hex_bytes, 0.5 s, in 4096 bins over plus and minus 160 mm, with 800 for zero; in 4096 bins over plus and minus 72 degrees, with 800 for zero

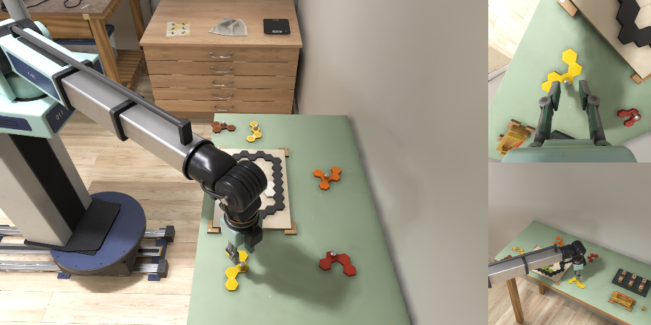R -3 686 389, 0 100 0, 76 0 65, 32. Base. Camera 1606, 0 72 70, 100 0 0

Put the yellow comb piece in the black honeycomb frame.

7E77F2847800800800AAC800800800
